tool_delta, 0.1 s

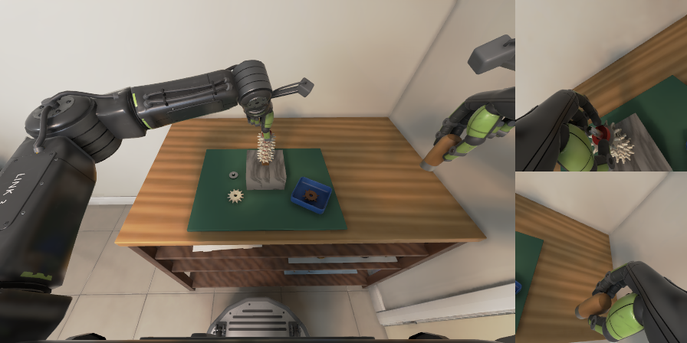R 357 240 270, -1 100 0, 40 0 91, 19, tips 14 28 124, 24 65 126, 5 60 124, -10 43 56, -22 42 51. L 30 350 455, 13 99 0, 0 0 -100, 11, tips 17 -28 107, 18 -64 107, 6 -44 67, -10 -41 59, -21 -41 53. Base. Head 0 49. Camera 1350, 0 75 66, 100 0 0

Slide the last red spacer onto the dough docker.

R500500500500500500485t504521493i497483494m500494497r500500500l500500500 L500500504500500500499t500500500i500500500m500500500r501500500l501501500 B500500500 E500500
